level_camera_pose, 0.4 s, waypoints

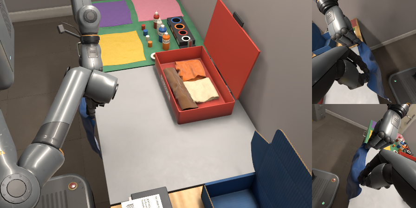R -202 774 713, -23 97 -7, -8 6 100, 0, tips 11 43 123, 23 47 124, 6 45 63, -14 42 56. L -239 776 851, -24 97 -5, -39 -5 92, 0, tips 16 -41 122, 24 -55 123, 6 -45 63, -14 -43 56. Base. Camera 971, 0 72 69, 100 -1 0
R450694428477597493492506600000t500500500i500500500m500500500r500500500 L440694463476597495461495592000t500500500i500500500m500500500r500500500 B500500500

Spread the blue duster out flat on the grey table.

R450698428t506512496i499491496m500499500 L441699463476597495461495592000t501495499i500505498
